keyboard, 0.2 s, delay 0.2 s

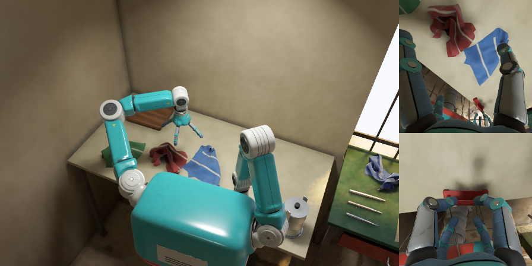R 169 1368 898, 1 100 0, 20 0 -98, 43, tips 0 -28 123, 28 0 123, 0 29 123, -28 0 123. L -81 1222 1219, 0 100 0, 36 0 93, 126, tips 0 73 123, 96 0 109, 0 -73 123, -96 0 109. Base. Camera 1460, 0 71 71, 100 0 0

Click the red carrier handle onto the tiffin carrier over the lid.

R> f10 x1 thumb 0 -3 1 index 3 0 1 middle 0 4 1 ring -3 0 1
